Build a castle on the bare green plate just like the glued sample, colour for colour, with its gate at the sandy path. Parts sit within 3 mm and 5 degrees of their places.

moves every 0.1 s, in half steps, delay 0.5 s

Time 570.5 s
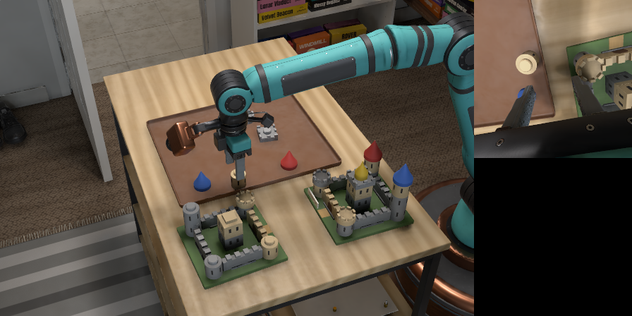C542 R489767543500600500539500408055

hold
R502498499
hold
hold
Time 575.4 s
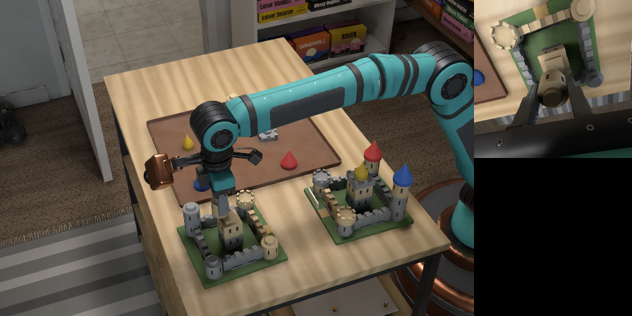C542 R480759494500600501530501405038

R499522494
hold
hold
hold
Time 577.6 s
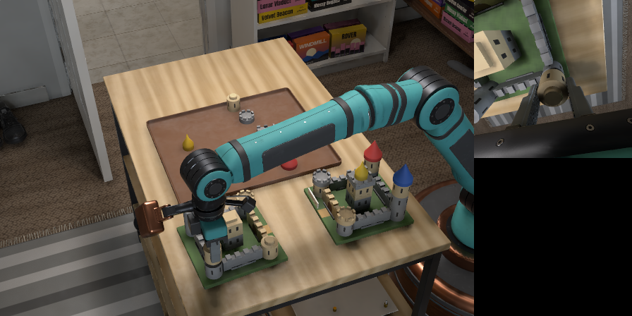C542 R476772477500600500532500405038

R502494504
R502476504
R504456509
R506432528500502500500
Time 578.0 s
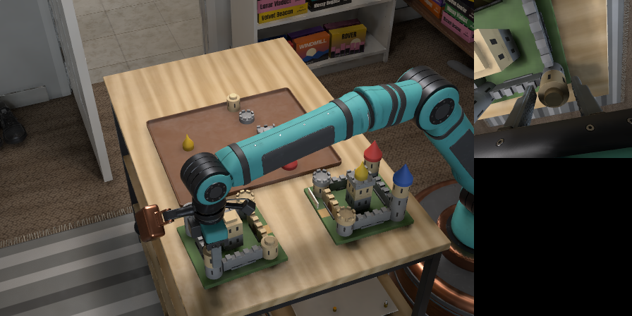C542 R476774477500600500533500405052

R512420556500506500510
R516432591500510500500
R520458620500516500500
R523482636500518500500
R522496645500520500500
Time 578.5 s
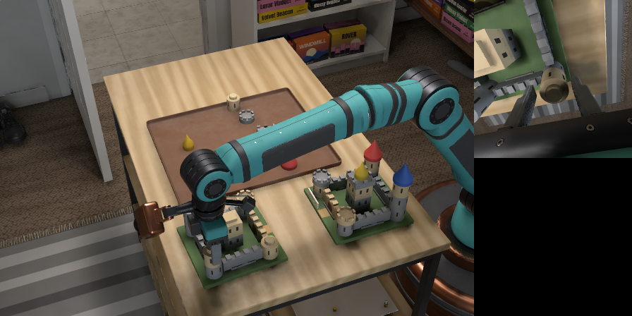C542 R476769478500600500532500405052

R525500646500520500500
R525504646500520500500
R525504646500518500500
R526504648502518499500
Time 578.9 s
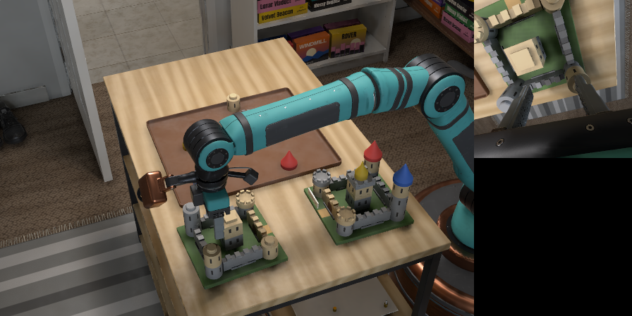C542 R479761493500600500526500403062

R525504646502518499500
R525504646502520499500
R525504646500520500500
R525504646501520502500
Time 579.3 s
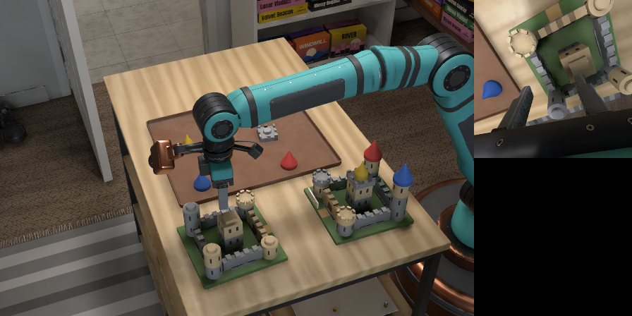C542 R482762516500600499515499401062

R525504646501520502500
R525504646502520499500
R525506646502520499500
R525506646502518499500
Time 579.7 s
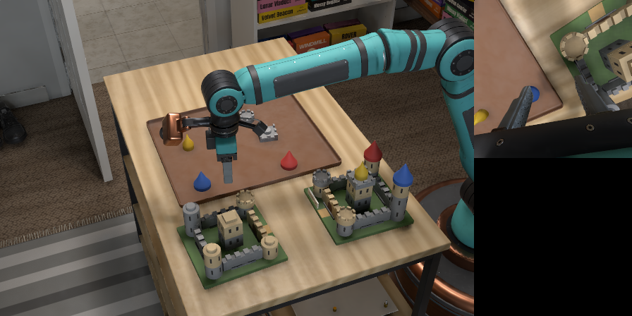C542 R485763539500600499505499400062

R525506646503518501500
R527504646503518501500
R526502644502520499500
R526504644500520500500
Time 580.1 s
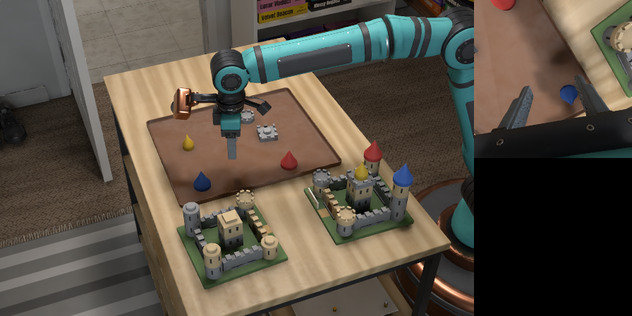C542 R488764562500600499494499400062

R524504645500520500500
R524506645502520499500
R524516640502518499500
R524528629502518499500
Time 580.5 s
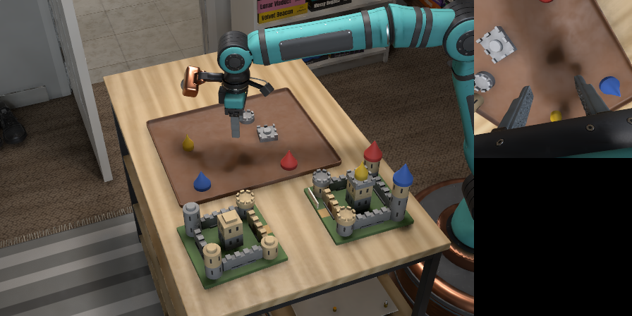C542 R492765584500600500484500401062

R517540599503514501500
R514546566503512501500
R508536534
hold
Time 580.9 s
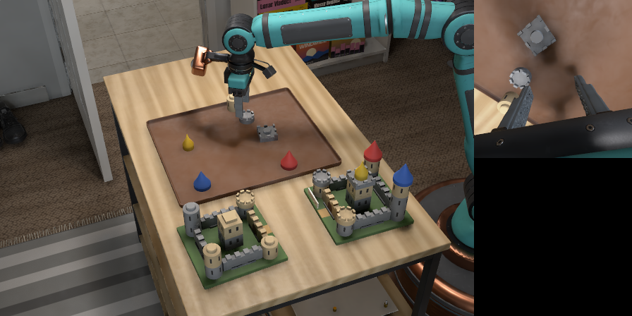C542 R495766607500600499473499404062

hold
hold
hold
hold
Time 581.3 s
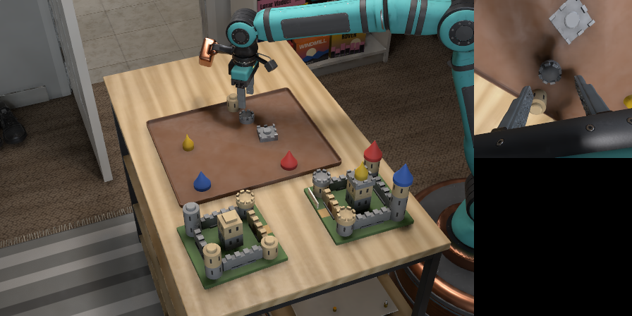C542 R497773620500600500466500406062

hold
R503498497
R502496495
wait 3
R501514497
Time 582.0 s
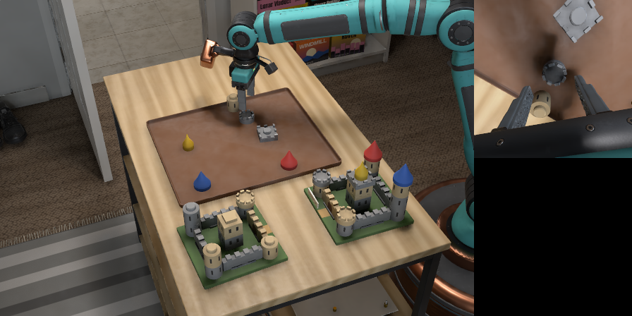C542 R497774621500600500466500406062

R501532497
R499558498
R500572500
R502570499
R502556499
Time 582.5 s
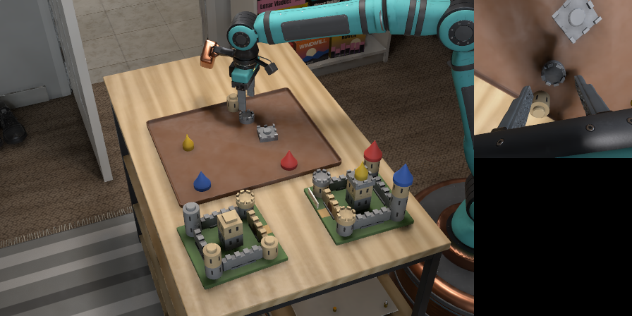C542 R497774620500600500466500406062

R504534498
hold
hold
R502500499500500500490
